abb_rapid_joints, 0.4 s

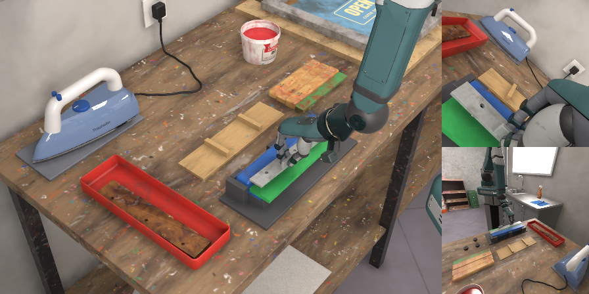R joints -40 45 128 -39 3, 423 327 86, 9 12 -99, 78 61 14, 0, tips 16 41 124, 21 55 125, 3 55 125. Torso joints 778. Base. Camera -442 640 955, 72 -14 -67, -20 -98 -1
MoveAbsJ [-40.1,45.4,128.0,-38.7,2.9], vmax, fine, tool0;
g_MoveTo 0.0;
Set_thumb [15.9,40.8,123.7];
Set_index [21.4,54.6,124.8];
Set_middle [2.7,54.7,125.3];
Set_torso [778.3];
Set_base [0.0,0.0,0.0];

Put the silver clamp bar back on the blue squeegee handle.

MoveAbsJ [-40.0,46.7,127.6,-39.6,2.9], vmax, fine, tool0;
Set_thumb [24.2,85.1,94.1];
Set_index [18.4,24.7,106.0];
Set_middle [5.4,36.3,114.2];
